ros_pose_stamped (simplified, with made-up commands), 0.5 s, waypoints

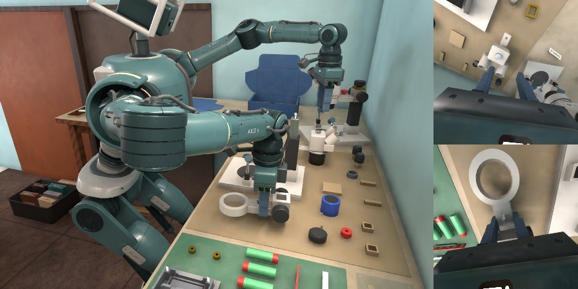R 374 -254 41, 0 0 -100, 11 99 0, 32. L 565 90 191, 0 0 -100, -9 100 0, 48. Base. Camera 325 -852 472, -9 91 -41, 100 10 -1
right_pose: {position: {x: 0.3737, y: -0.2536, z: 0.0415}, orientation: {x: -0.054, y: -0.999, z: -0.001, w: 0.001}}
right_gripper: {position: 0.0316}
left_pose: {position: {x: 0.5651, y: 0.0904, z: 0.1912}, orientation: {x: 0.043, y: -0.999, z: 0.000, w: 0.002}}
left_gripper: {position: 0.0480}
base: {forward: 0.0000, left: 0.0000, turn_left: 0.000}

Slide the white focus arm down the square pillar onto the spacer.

right_pose: {position: {x: 0.3874, y: -0.1984, z: 0.2210}, orientation: {x: -0.088, y: -0.996, z: 0.002, w: 0.000}}
right_gripper: {position: 0.0000}
left_pose: {position: {x: 0.5651, y: 0.0904, z: 0.1913}, orientation: {x: 0.043, y: -0.999, z: 0.000, w: 0.002}}
base: {forward: 0.0002, left: 0.0001, turn_left: 0.000}
